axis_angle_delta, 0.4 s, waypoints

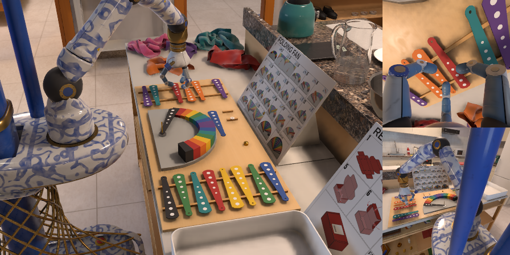R 453 293 857, -1 -1 -100, -43 90 -1, 40, tips 0 -28 133, 25 14 132, -24 14 132. Base. Camera 216 -1170 1573, 16 84 -52, 98 -20 -2

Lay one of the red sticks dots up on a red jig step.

position: 0.4 1.0 -1.3; rotation: 0.39 -0.63 0.67 1.5; gripper: 4.0; thumb: 0.0 0.0 0.0; index: 0.1 0.0 0.0; middle: 0.0 0.0 0.0
base: 0.0 0.0 0.0
